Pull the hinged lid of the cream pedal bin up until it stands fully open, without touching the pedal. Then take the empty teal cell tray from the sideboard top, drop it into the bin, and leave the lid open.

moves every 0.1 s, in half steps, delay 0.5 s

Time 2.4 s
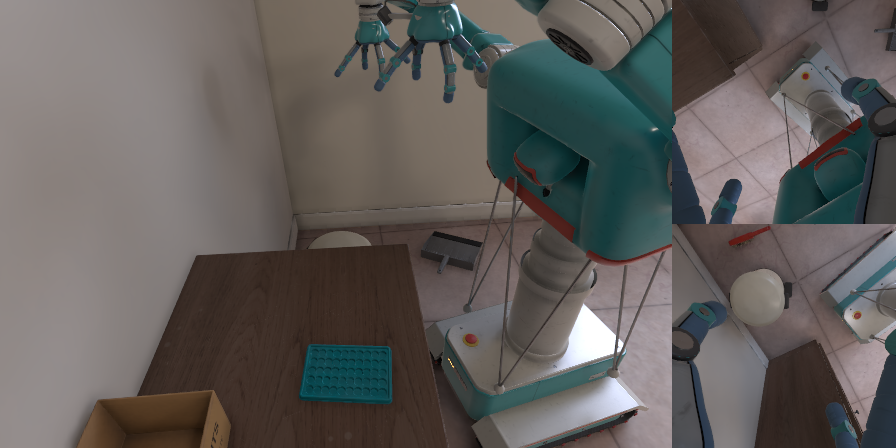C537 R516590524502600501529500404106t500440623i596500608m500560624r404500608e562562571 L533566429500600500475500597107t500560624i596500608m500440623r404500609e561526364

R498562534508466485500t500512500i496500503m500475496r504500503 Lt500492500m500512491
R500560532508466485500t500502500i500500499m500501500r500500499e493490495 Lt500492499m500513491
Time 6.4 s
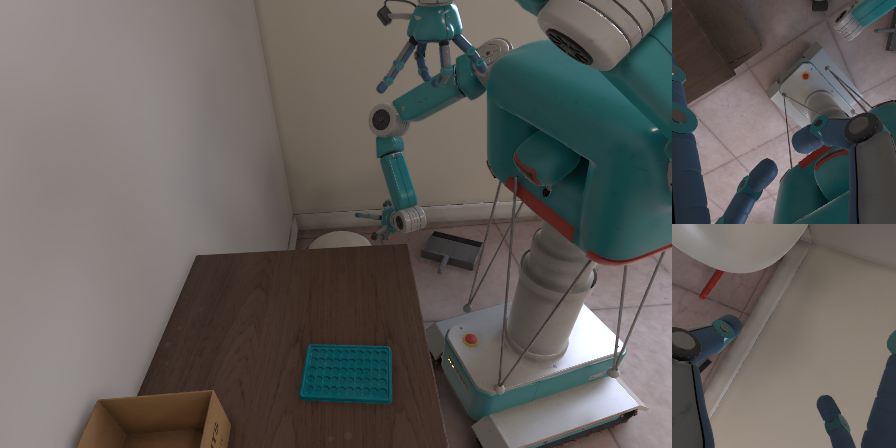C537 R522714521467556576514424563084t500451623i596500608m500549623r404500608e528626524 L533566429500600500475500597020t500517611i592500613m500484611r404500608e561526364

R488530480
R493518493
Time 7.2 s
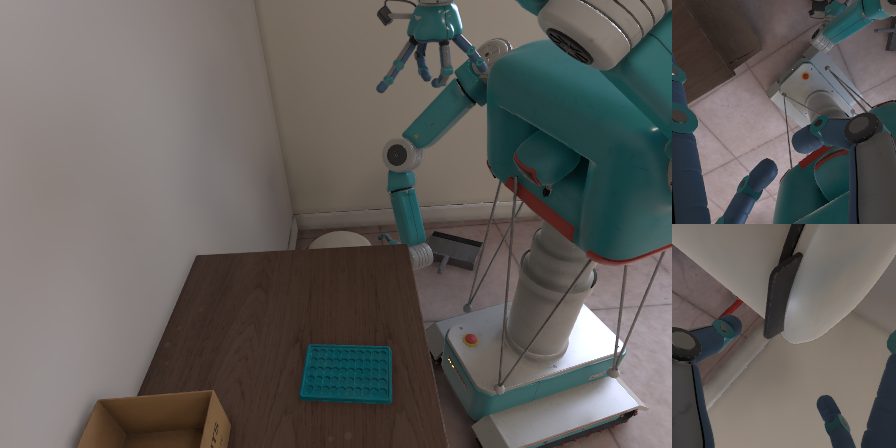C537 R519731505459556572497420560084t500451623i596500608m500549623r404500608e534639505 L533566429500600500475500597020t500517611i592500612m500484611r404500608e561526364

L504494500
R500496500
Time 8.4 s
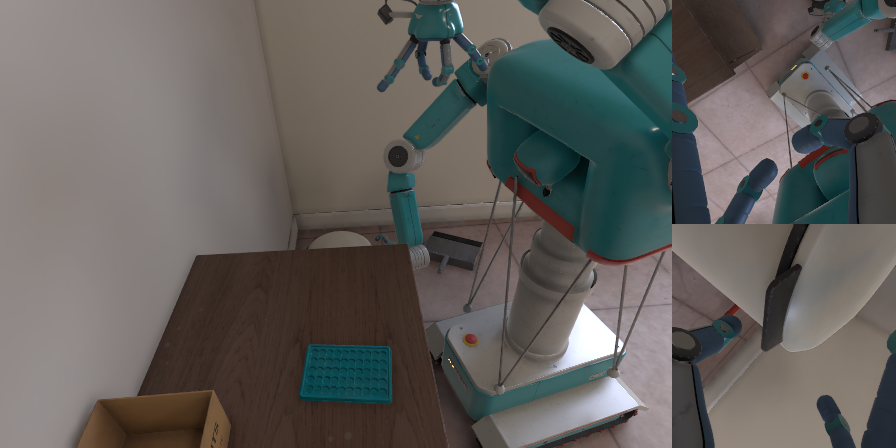C537 R516733505459556572497420560084t500451623i596500608m500549623r404500608e535640504 L533565429500600500475500597020t500517611i592500612m500484611r404500608e561526364

R496476502
R498470502 L500498498
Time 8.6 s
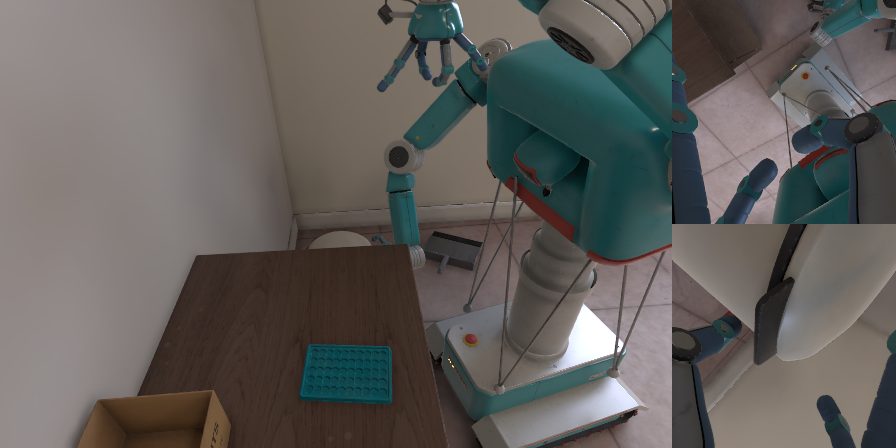C537 R513734507459556572497420560084t500451623i596500608m500549623r404500608e535640504 L533565429500600500475500597020t500517611i592500612m500484611r404500608e561526364

R500460500 L495504487
R498450502t500501500 L491512475
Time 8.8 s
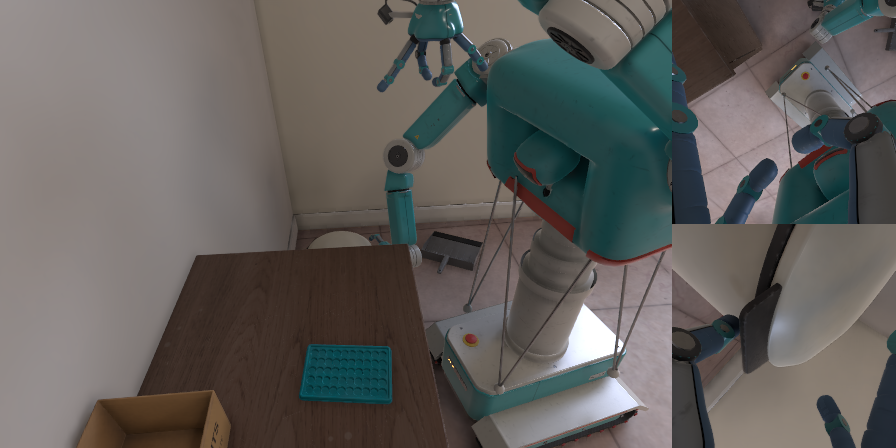C537 R511734508459556572497420560084t500451623i596500608m500549623r404500608e534639505 L533565429500600500475500597020t500517611i592500612m500484611r404500608e561526364

R494440501 L483524458
R489428505t500502501 L475536443
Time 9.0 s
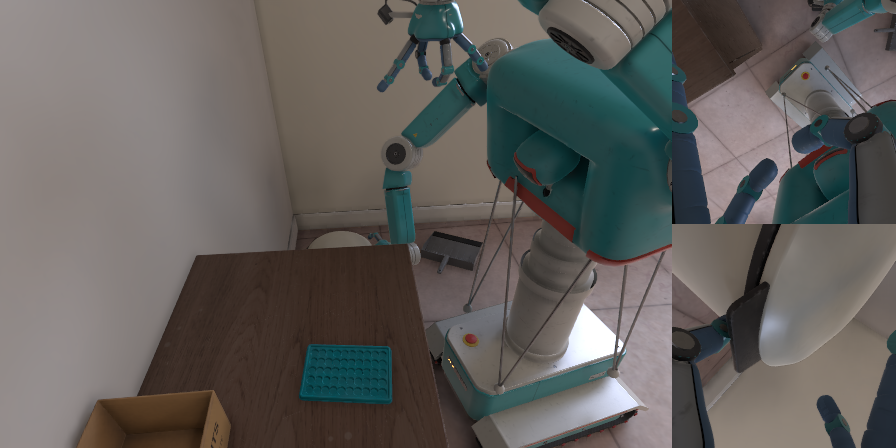C537 R511732508459556572497420560085t500450623i596500608m500549623r404500608e534639505 L533565429500600500475500597020t500517611i592500612m500484611r404500608e561526364

R483416508 L468548428500506500500
R478410514t500502500 L465554421498512500500
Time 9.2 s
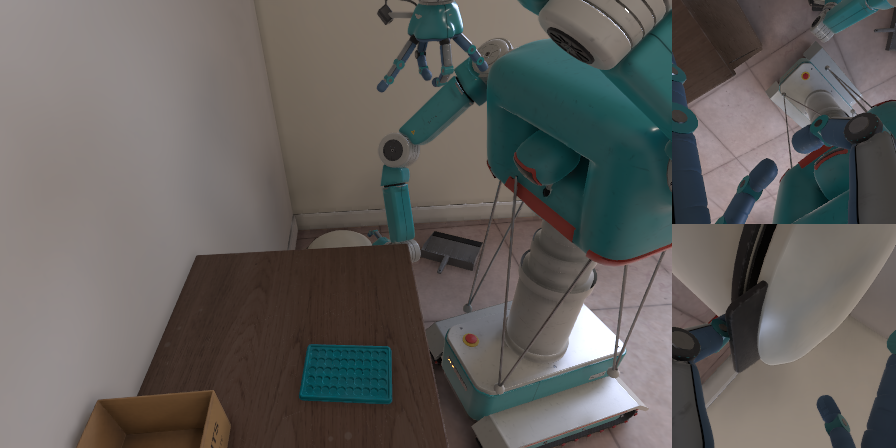C537 R511728508459556572497420560085t500450623i596500608m500549623r404500608e530635508 L533566428500600500475500597020t500517611i592500612m500484611r404500608e561526363

R470410519 L463556419498516500500
R465412522 L463556419496518502500
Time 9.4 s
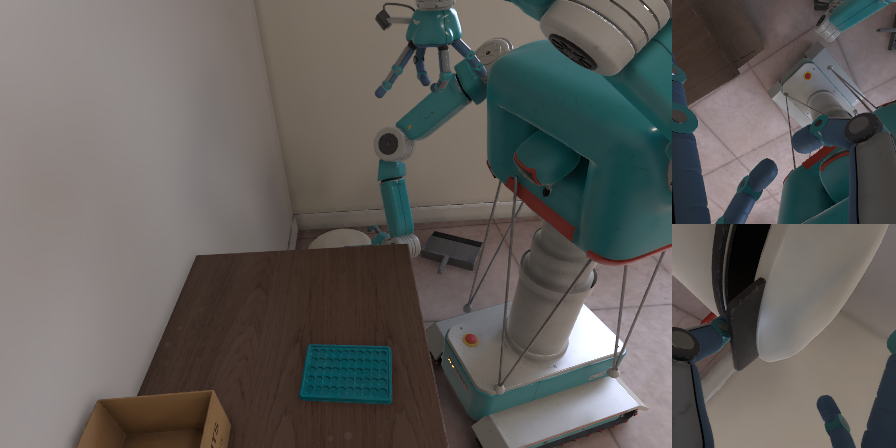C537 R510724508459556572497420560085t500450623i596500608m500549623r404500608e529633509 L532567425500600500475500597020t500517611i592500612m500484611r404500608e561527361

R459416523t500502500 L463558419496522502500
R455422527 L463558419496524500500
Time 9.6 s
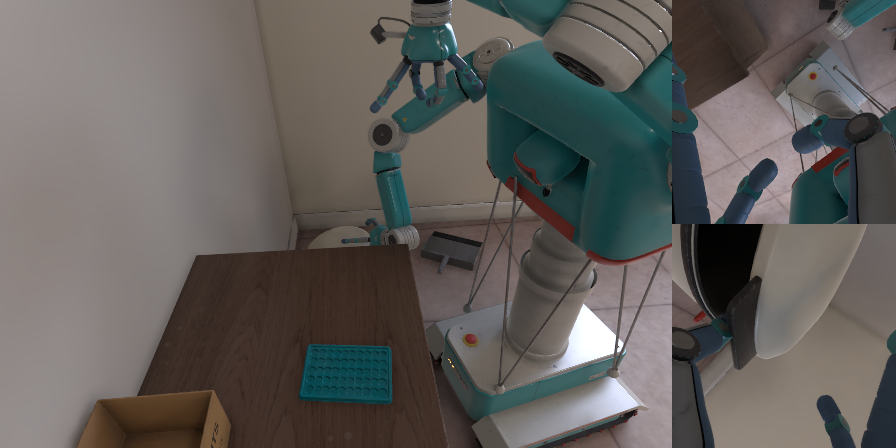C537 R509716509459556572497420560085t500450623i596500608m500549623r404500608e525628512 L529572418500600500476500597020t500517611i592500612m500484611r404500608e560529356

R448426532 L461556419498522500500e504536450
R444430534 L459554419498522502500
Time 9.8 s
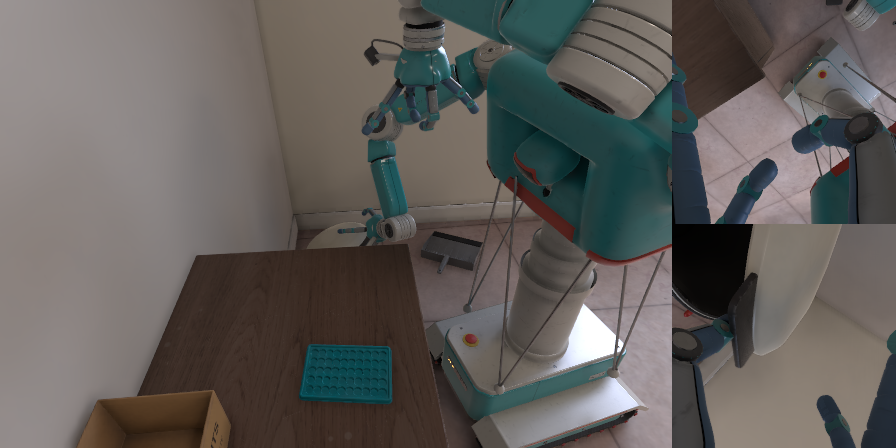C537 R506706511459556572497420560084t500451624i596500608m500549623r404500608e522621516 L525578410501600499481501598020t500517611i592500612m500484611r404500608e558533349

R439436537 L459552421496520502500
R435442541t500503500 L457554418496516500500
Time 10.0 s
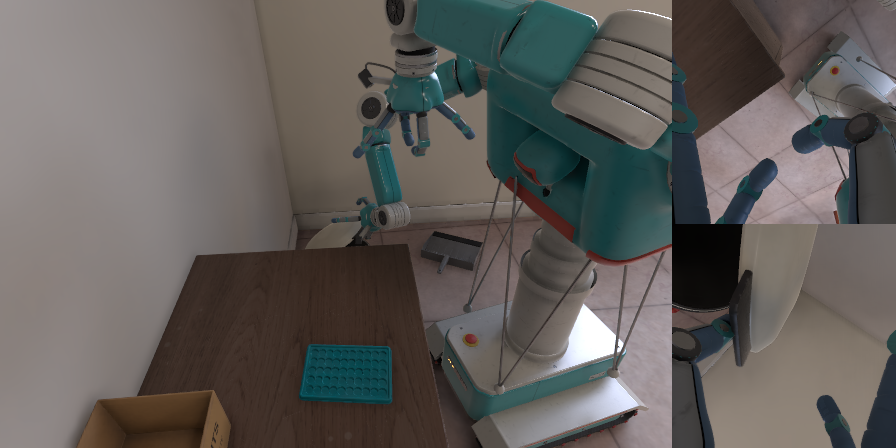C537 R502697513459556572497420560085t500451623i596500608m500549623r404500608e519613520 L520585401500600498488502599020t500517611i592500612m500484611r404500608e558537342

R433450542 L455554418498510500500
R430456544 L455554420
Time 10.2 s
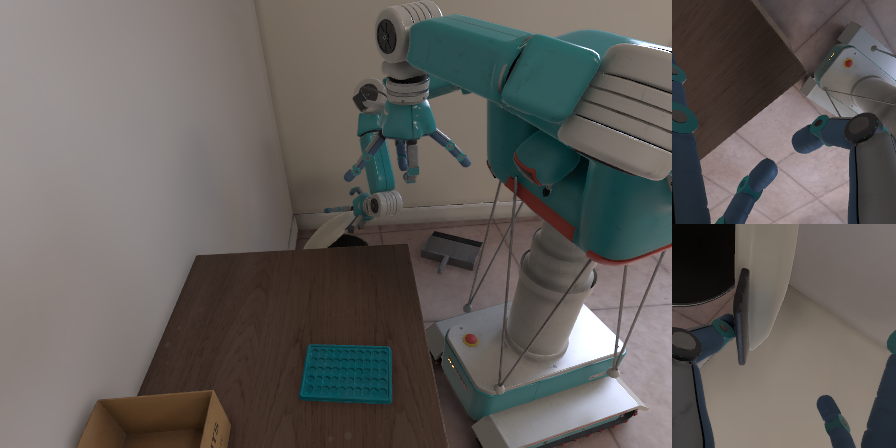C537 R497690516459556572497420560085t500451623i596500608m500549623r404500608e517606524 L516591392500600497497503600020t500517611i592500612m500484611r404500608e557542336

R428464544498500502500 L455554420500502502500
R431472542 L455554422
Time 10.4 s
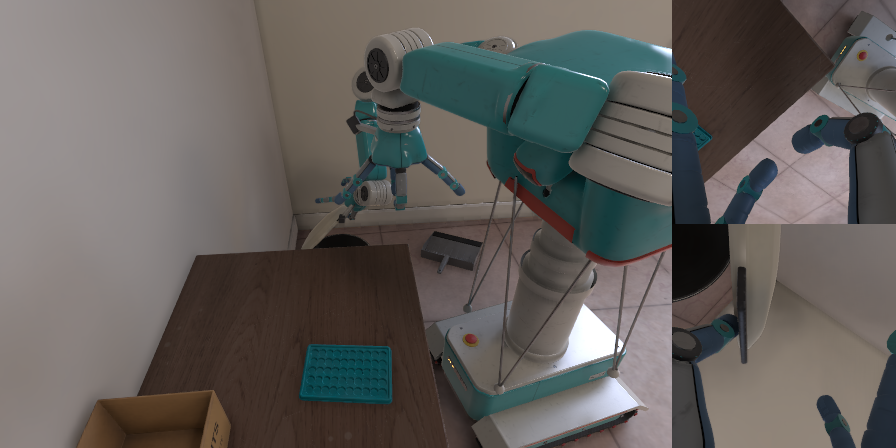C537 R490683520459556572497420560084t500451623i596500608m500549623r404500608e517599528 L512597383500600496505504600020t500517611i592500612m500484611r404500608e558546331

R437478539 L457554424
R443486536500500500500t500501499 L460552431
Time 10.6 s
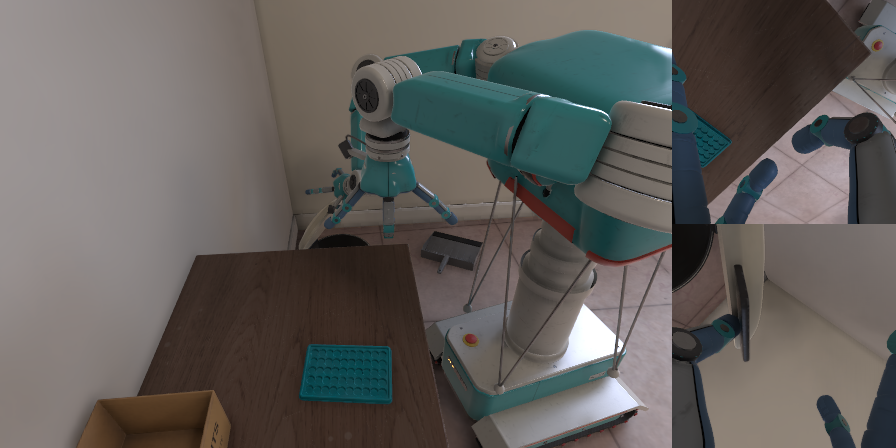C537 R483677524459556572497420560084t500451623i596500608m500549623r404500608e517593532 L507604375500600495510505599020t500517611i592500612m500484611r404500608e558550327

R454492529t500500499 L466548444
R463494522 L473542456
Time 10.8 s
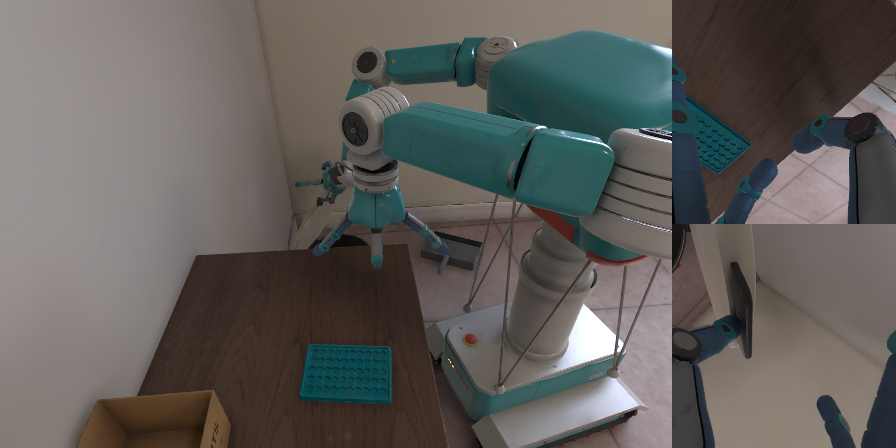C537 R475673529459556572497420560083t500452623i596500608m500549623r404500608e517589534 L502610366500600495511505599020t500517611i592500612m500484611r404500608e559554324

R474496517t500499500 L483532472
R482498512t500499501 L492522485
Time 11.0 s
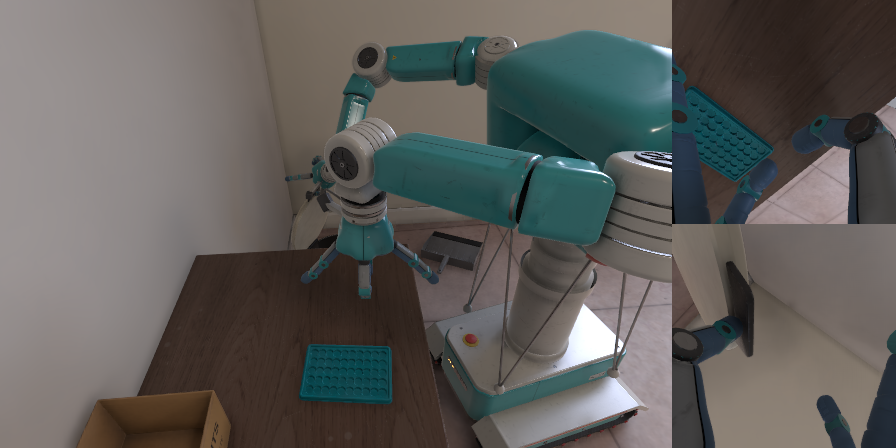C537 R466670534459556572498420561083t500453623i596500608m500549623r404500608e518586536 L496617355499600495512505599020t500517611i592500612m500484611r404500608e558561321

R491498507 L499510494
L500502498
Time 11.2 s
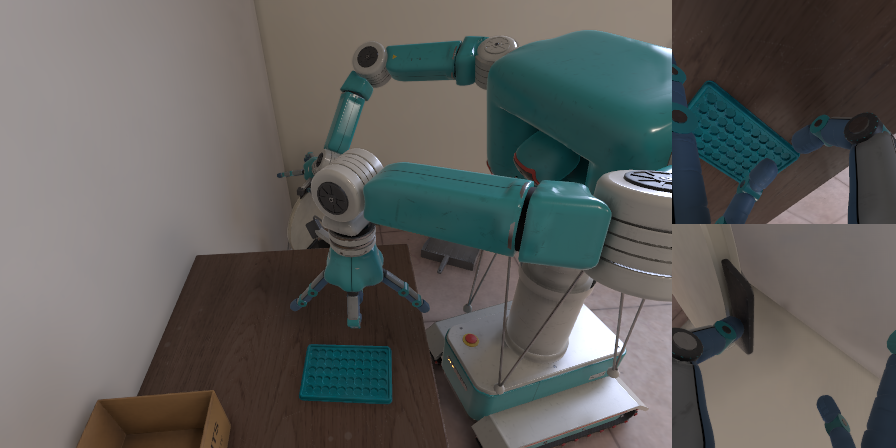C537 R462670537459556572498420560082t500453623i596500608m500549623r404500608e518586536 L493622350500600495512505599020t500517611i592500612m500484611r404500608e558563320

hold
hold
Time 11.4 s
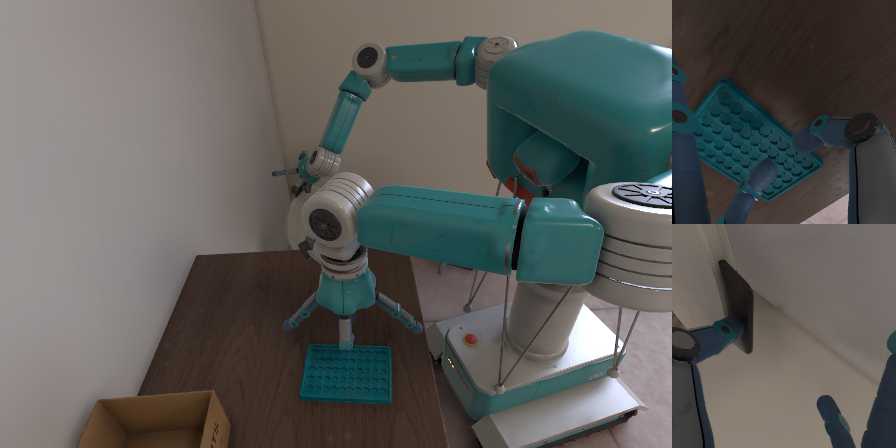C537 R457669539459556572497420560083t500453622i596500608m500549623r404500608e518587535 L490627345499600495512505599020t500517611i592500612m500484611r404500608e557567320

hold
hold
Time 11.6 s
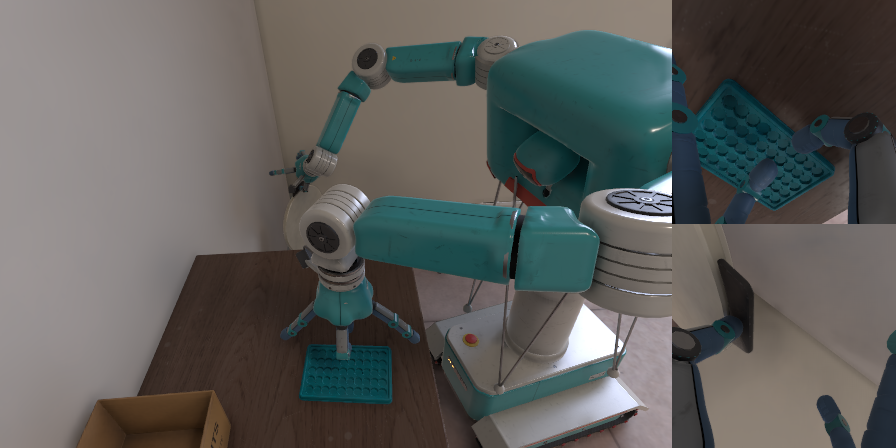C537 R456669540459556572497420560083t500452623i596500608m500549623r404500608e518587535 L490629345499600495512505599020t500517611i592500612m500484611r404500608e557568321

hold
R504498500 L502494502
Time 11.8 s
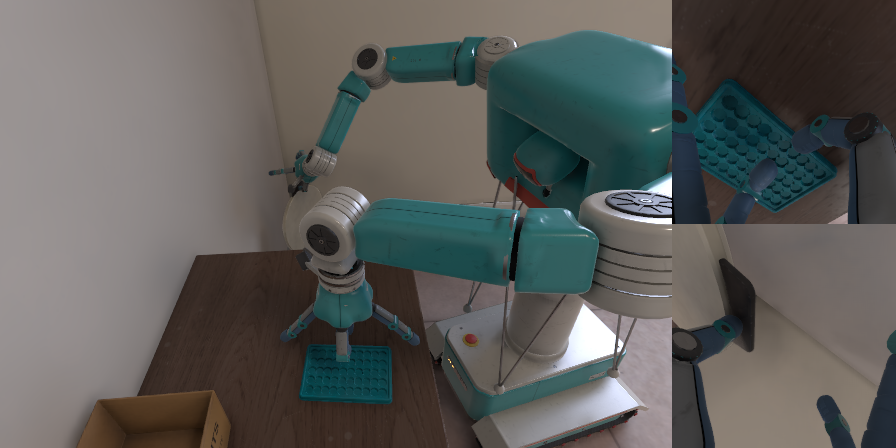C537 R456669540459556572497420560084t500452623i596500608m500549623r404500608e518587535 L489629344499600495512505599020t500517611i592500612m500484611r404500608e557568320

hold
hold
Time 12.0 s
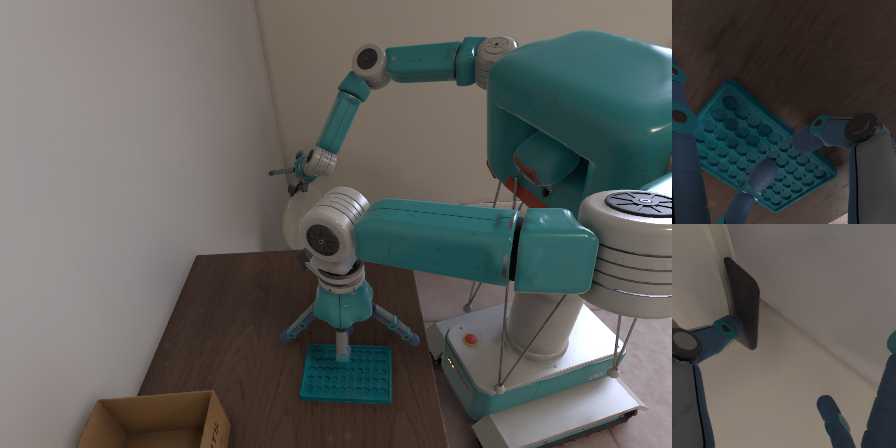C537 R456669540459556572497420560084t500452623i596500608m500549623r404500608e518587535 L489629344499600495512505599020t500517611i592500612m500484611r404500608e557568320

hold
hold
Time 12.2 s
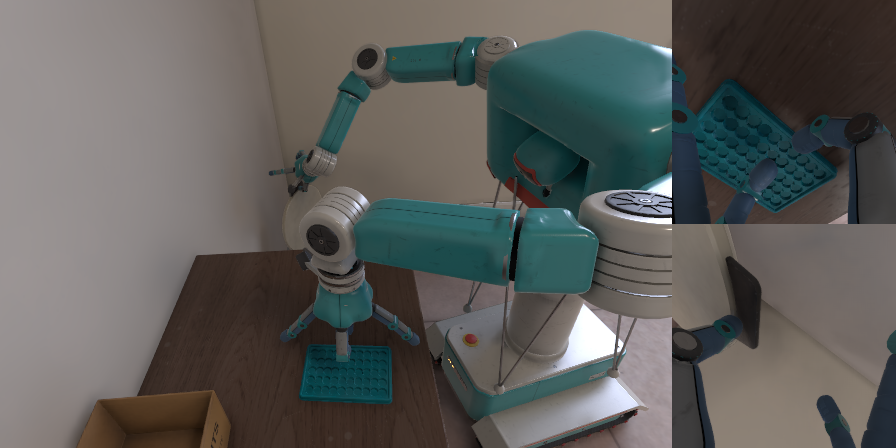C537 R456669540459556572497420560084t500452623i596500608m500549623r404500608e518587535 L489629344499600495512505599020t500517611i592500612m500484611r404500608e557568321

L502502502
L503506504
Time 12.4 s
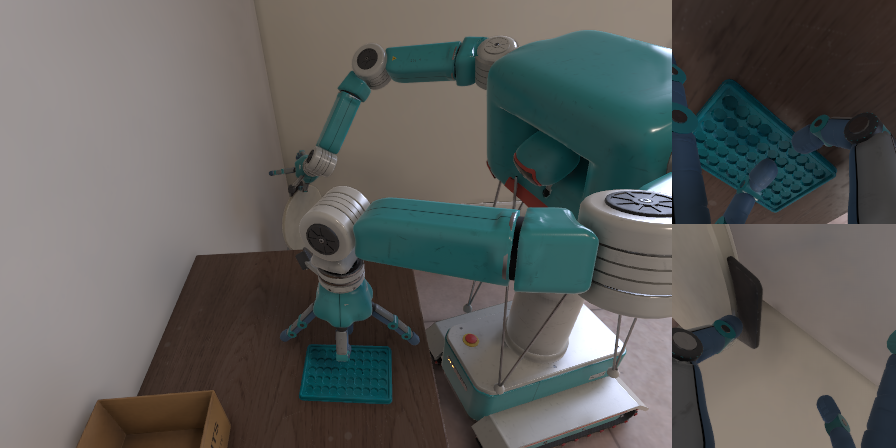C537 R456670540459556572497420560084t500452623i596500608m500549623r404500608e518587535 L489629345499600495512505599020t500517611i592500612m500484611r404500608e557568321

R500496500 L503508504
L503506504500498500500
L504508502
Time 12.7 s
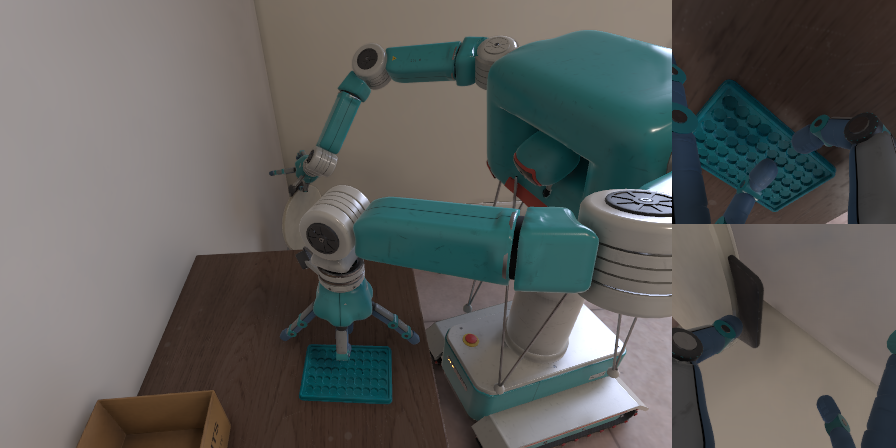C537 R456670540459556572497420560084t500452623i596500608m500549623r404500608e518587535 L489629345499600495512505599020t500517611i592500612m500484611r404500608e557568321

L502508502
L502508500
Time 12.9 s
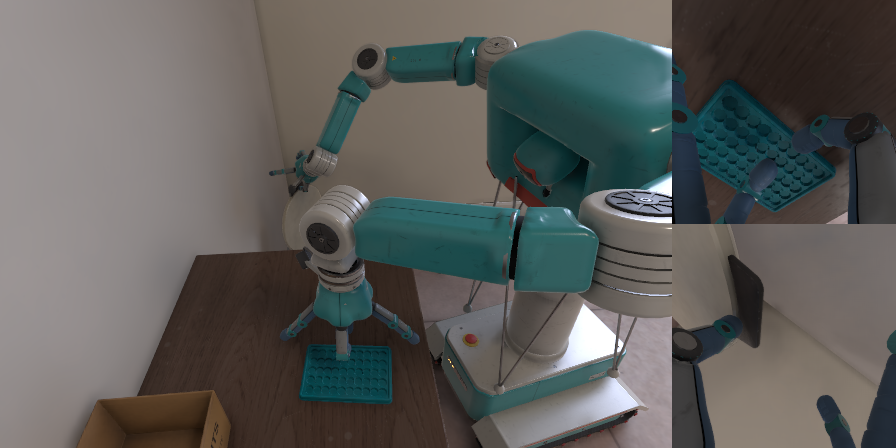C537 R456670540459556572497420560084t500452623i596500608m500549623r404500608e518587535 L490629345499600495512505599020t500517611i592500612m500484611r404500608e557568321

L502508500
L502508500
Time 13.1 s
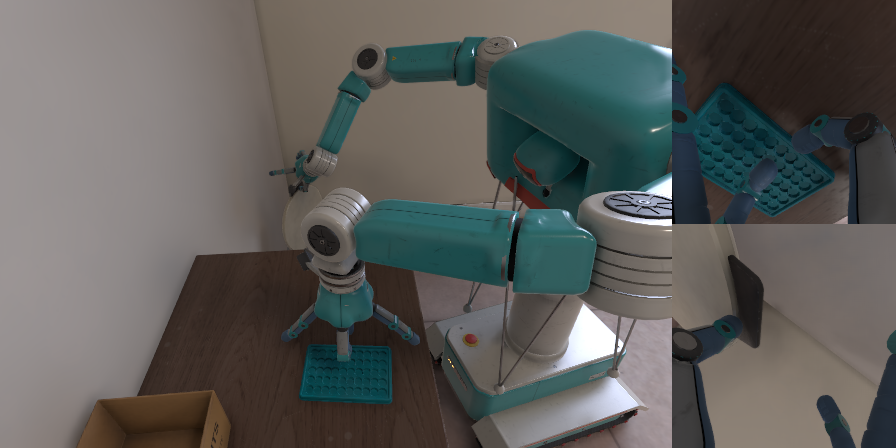C537 R456670540459556572497420560084t500452623i596500608m500549623r404500608e518587535 L490630345499600495511505599020t500517611i592500612m500484611r404500608e557569321

L502508502
L502508500
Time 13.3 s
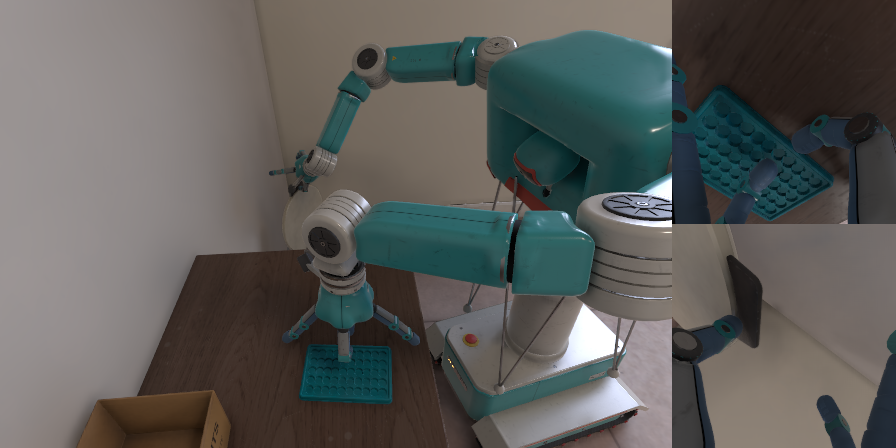C537 R456670540459556572497420560084t500452623i596500608m500549623r404500608e518587535 L490631346499600495511505599020t500517611i592500612m500484611r404500608e557569321

L502496500
Lm500498502
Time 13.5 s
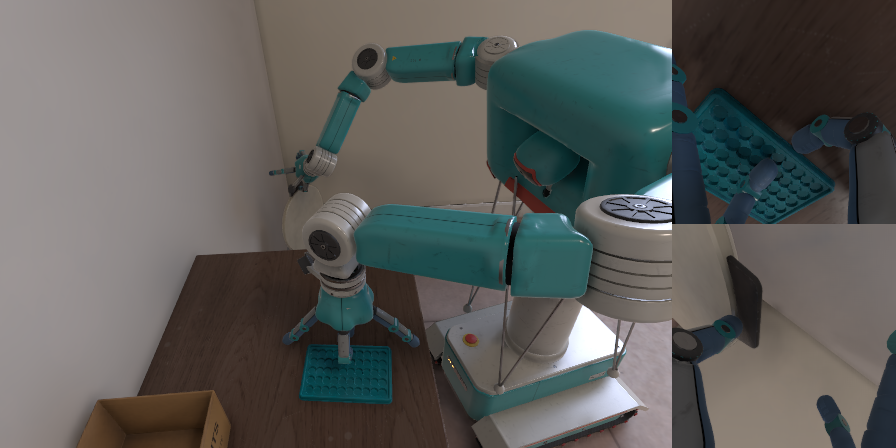C537 R456670540459556572497420560084t500452623i596500608m500549623r404500608e518587535 L490632346499600495511505599020t500517611i592500612m500484611r404500608e557569321

hold
hold
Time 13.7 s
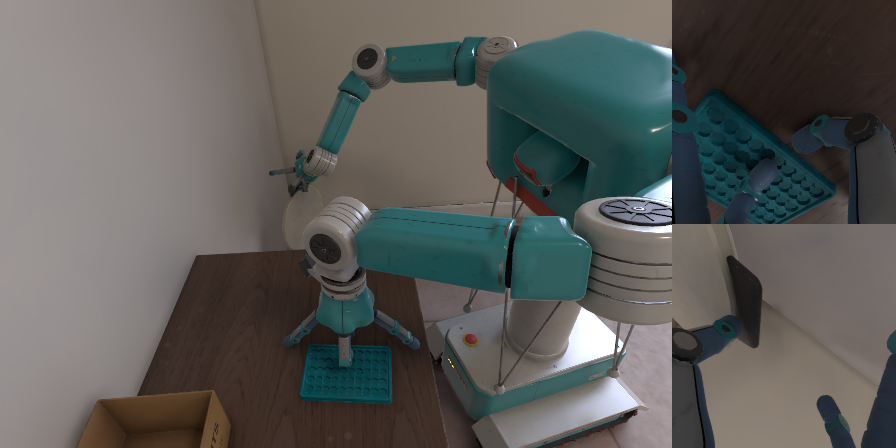C537 R456670540459556572497420560084t500452623i596500608m500549623r404500608e518587535 L490634346499600495511505599020t500517611i592500612m500484611r404500608e556570321

hold
hold
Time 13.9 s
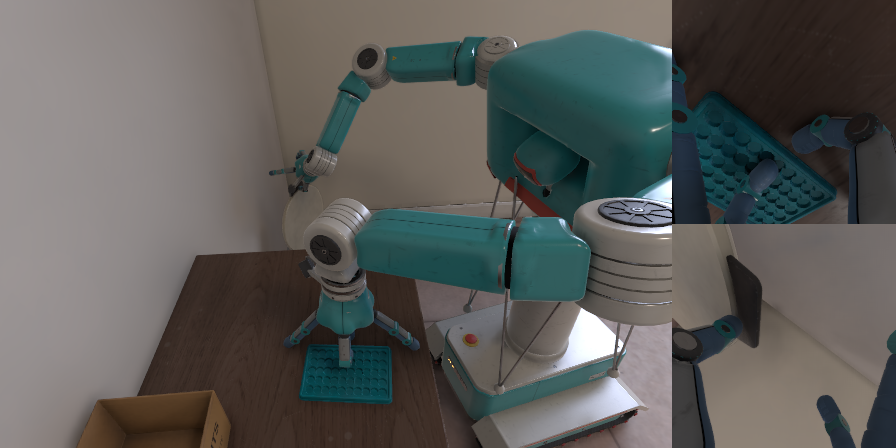C537 R456669540459556572497420560084t500452623i596500608m500549623r404500608e518587535 L490634346499600495511505599019t500517611i592500612m500485610r404500608e556570321

Lt500498500m500502500
Lt500495500m500505500
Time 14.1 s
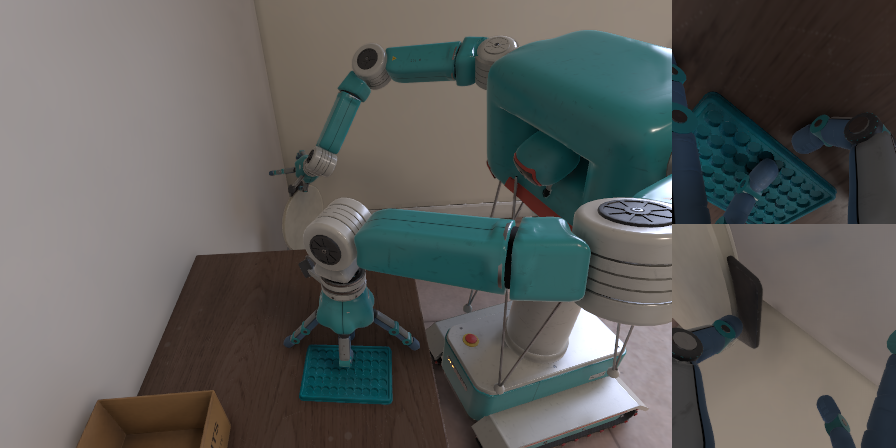C537 R456670540459556572497420560084t500452623i596500608m500549623r404500608e518587535 L490634346499600495511505599020t500517611i592500612m500484611r404500608e556570321

hold
Lt500496500m500505500
Lt500496500m500505500
Lt500496500m500505500
Lt500496500m500505500
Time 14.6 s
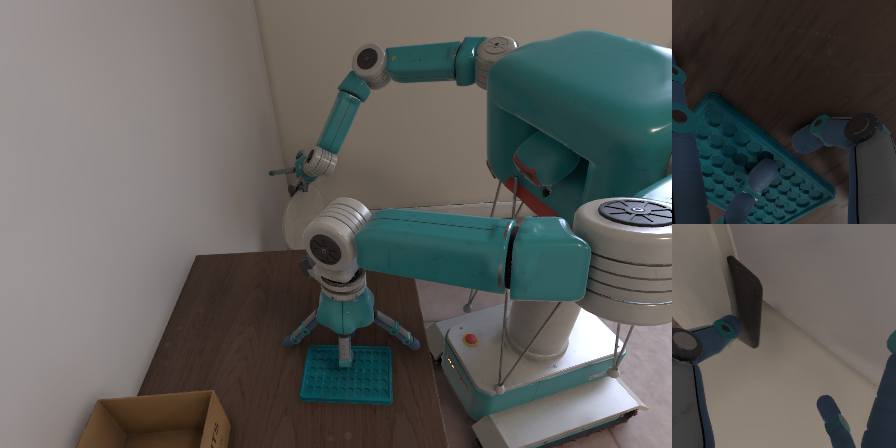C537 R456670540459556572497420560084t500452623i596500608m500549623r404500608e518587535 L490634346499600495511505599020t500517611i592500612m500484611r404500608e556570320

Lt500495500m500505500
L502498500t500500499m500501499
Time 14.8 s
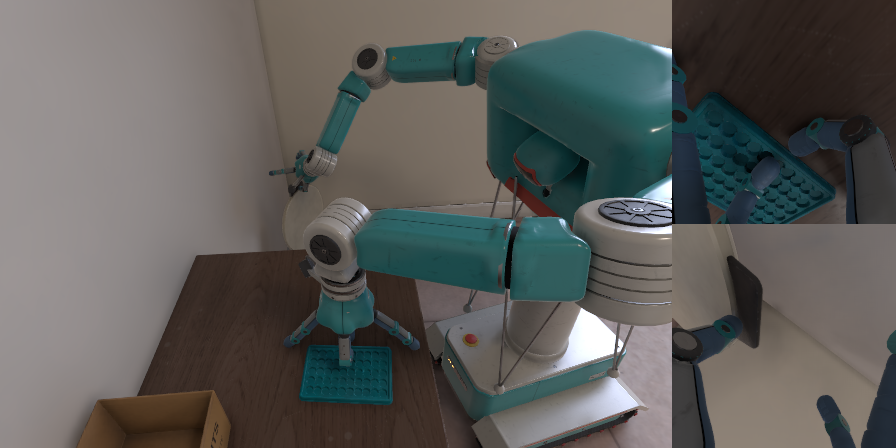C537 R456670540459556572497420560084t500452623i596500608m500549623r404500608e518587535 L490634346499600495511505599013t500513611i592500612m500487611r404500608e556570320

L502500500t500499498i503500497m500504496r501500501
Lt500498497i501500499m500506495r503500503
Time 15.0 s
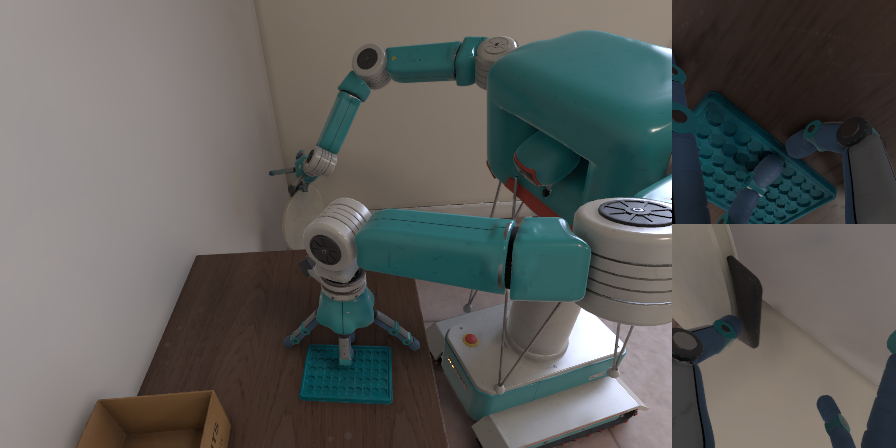C537 R456670540459556572497420560084t500452623i596500608m500549623r404500608e518587535 L490634346499600495511505599008t500511611i592500612m500489611r404500608e556570320

Li499500500m500505496r504500504
Lm500505497r505500504
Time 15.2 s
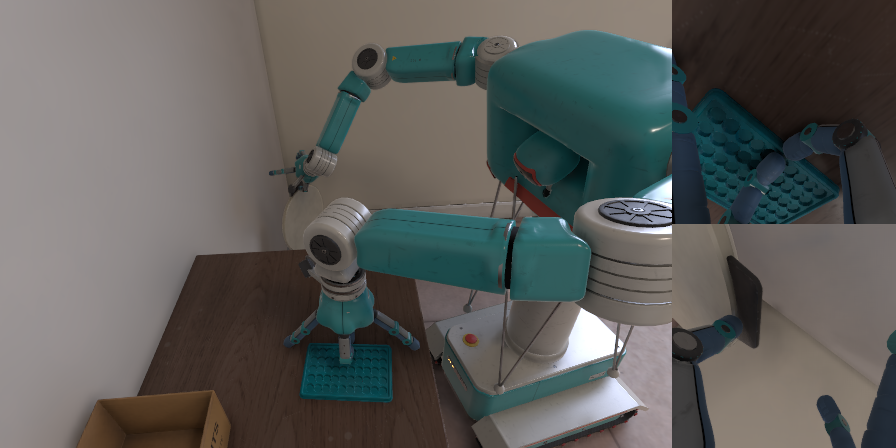C537 R456670540459556572497420560084t500452623i596500608m500549623r404500608e518587535 L490634346499600495511505599003t500509611i592500612m500492612r404500608e556570320

L500500500i499500500r505500504
hold
